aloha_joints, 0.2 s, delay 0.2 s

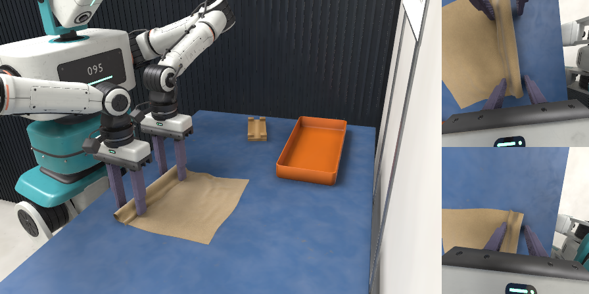R joints 116 37 -116 122 -77 72 -17, 365 -143 19, 0 -1 -100, -100 -7 0, 50. L joints 113 15 -110 111 106 -70 4, 355 20 17, 0 1 -100, -100 -7 0, 50. Torso joints 290. Base. Camera 939 -599 515, -50 73 -45, 84 54 -5
[1.966, 0.253, -1.925, 1.942, 1.854, -1.221, 0.072, 0.39, 2.023, 0.654, -2.027, 2.127, -1.347, 1.256, -0.290, 0.39, 0.290, 0.000, 0.000, 0.000]

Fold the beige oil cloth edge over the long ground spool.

[1.967, 0.254, -1.925, 1.942, 1.853, -1.221, 0.073, 0.08, 2.022, 0.654, -2.027, 2.127, -1.347, 1.256, -0.290, 0.08, 0.290, 0.000, 0.000, 0.000]
